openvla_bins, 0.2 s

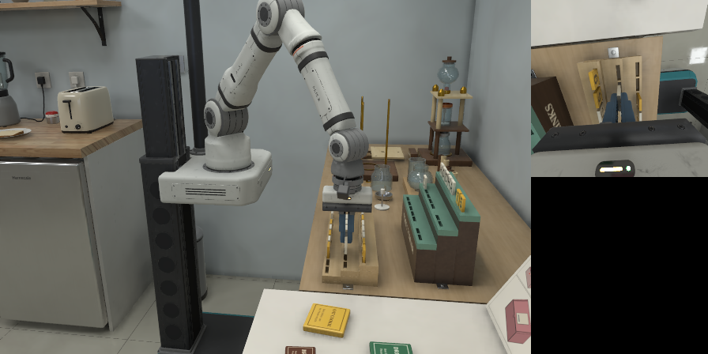R 192 142 1118, 3 95 31, -98 -2 18, 5. Base. Camera 577, -3 -95 -31

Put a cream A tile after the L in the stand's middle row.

134 95 123 128 128 128 0 128 128 128
